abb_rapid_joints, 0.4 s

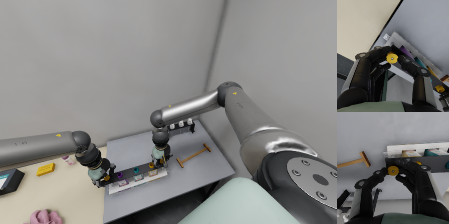R joints 82 42 -107 111 -72 -13 80, 441 -195 991, -1 0 -100, 21 98 0, 22, tips 0 -20 145, 23 13 145, 0 20 147, -23 13 145. L joints 98 15 -128 95 -53 4 -80, 508 86 991, 0 0 -100, 35 -93 0, 22, tips 0 19 144, 23 -12 145, 0 -21 147, -23 -11 145. Torso joints 925. Base. Camera 129 -45 1660, 64 -39 -66, -52 -86 0
T_ROB_R: MoveAbsJ [82.5,41.8,-106.5,111.5,-71.7,-12.9,80.4], vmax, fine, tool0;
T_ROB_R: g_MoveTo 22.3;
T_ROB_R: Set_thumb [0.0,-19.9,144.6];
T_ROB_R: Set_index [23.0,13.4,144.8];
T_ROB_R: Set_middle [0.0,20.0,147.2];
T_ROB_R: Set_ring [-23.0,12.5,145.0];
T_ROB_L: MoveAbsJ [97.9,14.7,-128.2,95.3,-53.2,4.2,-79.7], vmax, fine, tool0;
T_ROB_L: g_MoveTo 22.3;
T_ROB_L: Set_thumb [0.0,19.2,144.5];
T_ROB_L: Set_index [23.0,-12.3,144.9];
T_ROB_L: Set_middle [0.0,-20.8,146.8];
T_ROB_L: Set_ring [-23.0,-10.5,144.8];
Set_torso [925.2];
Set_base [0.0,0.0,0.0];

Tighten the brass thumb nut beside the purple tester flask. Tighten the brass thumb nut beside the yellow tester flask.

T_ROB_R: MoveAbsJ [82.0,42.1,-105.7,111.4,-72.0,-12.8,131.6], vmax, fine, tool0;
T_ROB_R: g_MoveTo 8.5;
T_ROB_R: Set_thumb [0.0,-20.7,144.6];
T_ROB_R: Set_index [23.0,13.7,144.6];
T_ROB_R: Set_middle [0.0,20.0,148.1];
T_ROB_R: Set_ring [-23.0,12.7,144.6];
T_ROB_L: MoveAbsJ [98.4,14.6,-128.6,95.9,-52.9,4.1,-130.8], vmax, fine, tool0;
T_ROB_L: g_MoveTo 8.5;
T_ROB_L: Set_thumb [0.0,19.3,144.5];
T_ROB_L: Set_index [23.0,-12.3,145.2];
T_ROB_L: Set_middle [0.0,-20.5,147.1];
T_ROB_L: Set_ring [-23.0,-10.5,145.1];
Set_torso [923.6];
